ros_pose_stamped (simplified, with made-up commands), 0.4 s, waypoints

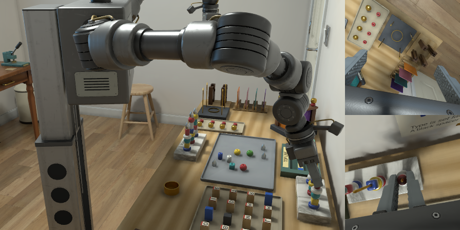R 614 -382 107, 38 -14 -91, -34 -94 0, 15. L 448 380 333, 0 0 -100, 0 100 0, 110. Camera 200 -1146 592, 6 93 -36, 100 -6 0
right_pose: {position: {x: 0.6144, y: -0.3820, z: 0.1068}, orientation: {x: 0.963, y: -0.168, z: 0.206, w: 0.037}}
right_gripper: {position: 0.0147}
left_pose: {position: {x: 0.4477, y: 0.3797, z: 0.3334}, orientation: {x: -0.001, y: -1.000, z: 0.000, w: 0.000}}
left_gripper: {position: 0.1100}

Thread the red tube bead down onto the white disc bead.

right_pose: {position: {x: 0.6143, y: -0.3817, z: 0.1071}, orientation: {x: 0.963, y: -0.168, z: 0.206, w: 0.037}}
right_gripper: {position: 0.0297}
left_pose: {position: {x: 0.4472, y: 0.3799, z: 0.3335}, orientation: {x: -0.001, y: -1.000, z: 0.000, w: 0.000}}
